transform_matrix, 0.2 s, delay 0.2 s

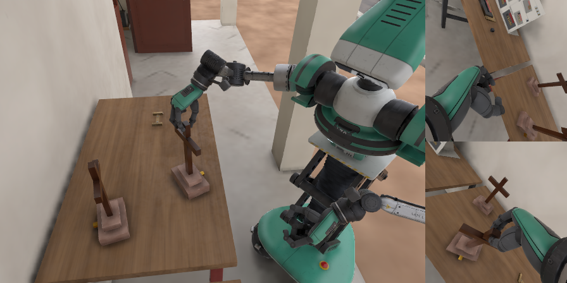R 549 -323 282, 5 0 -100, 99 -16 5, 15, tips 15 30 125, 24 60 126, 6 60 125, -10 43 56, -22 42 51. L 514 86 171, 37 -88 -30, -75 -47 47, 18, tips 17 -23 107, 17 -70 108, 6 -44 74, -10 -40 66, -21 -39 60. Base. Camera 953 309 855, -48 -59 -65, -77 63 0
right matrix: 0.159 0.986 0.051 0.549 0.987 -0.160 -0.001 -0.323 0.007 0.051 -0.999 0.282; gripper: 0.015; thumb: 0.015 0.030 0.125; index: 0.024 0.060 0.126; middle: 0.006 0.060 0.125; ring: -0.010 0.043 0.056; little: -0.022 0.042 0.051
left matrix: 0.555 -0.746 0.367 0.514 -0.054 -0.472 -0.880 0.086 0.830 0.469 -0.302 0.171; gripper: 0.018; thumb: 0.017 -0.023 0.107; index: 0.017 -0.070 0.108; middle: 0.006 -0.044 0.074; ring: -0.010 -0.040 0.066; little: -0.021 -0.039 0.060
base: 0.000 0.000 0.000

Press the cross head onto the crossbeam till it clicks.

right matrix: 0.160 0.986 0.049 0.549 0.987 -0.160 -0.002 -0.324 0.006 0.049 -0.999 0.280; gripper: 0.022; thumb: 0.015 0.026 0.125; index: 0.024 0.066 0.125; middle: 0.006 0.066 0.125; little: -0.022 0.041 0.052
left matrix: 0.556 -0.746 0.367 0.514 -0.054 -0.472 -0.880 0.086 0.830 0.469 -0.302 0.171; little: -0.021 -0.039 0.059
